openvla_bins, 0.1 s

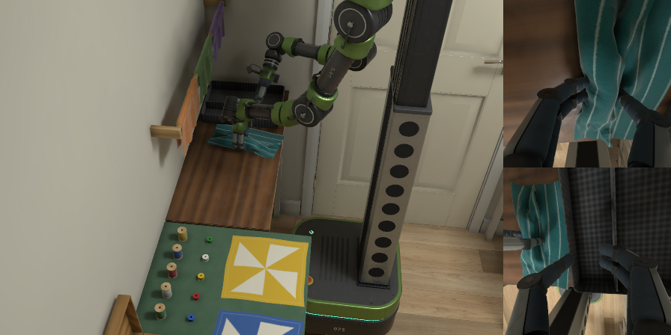R 26 -265 2374, -29 78 55, 12 -54 83, 35, tips 0 -27 145, 12 25 146, -12 25 146. L -39 -86 2292, 0 74 67, 33 -63 70, 35, tips 0 47 145, 12 -5 147, -12 -5 147. Base. Camera 1506, 0 -74 -68

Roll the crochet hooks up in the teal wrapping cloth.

128 129 127 130 124 125 72 128 128 128 128 128 128 128 128 128 128 130 125 127 129 129 41 128 128 128 128 128 128 128 128 128 128 128 128
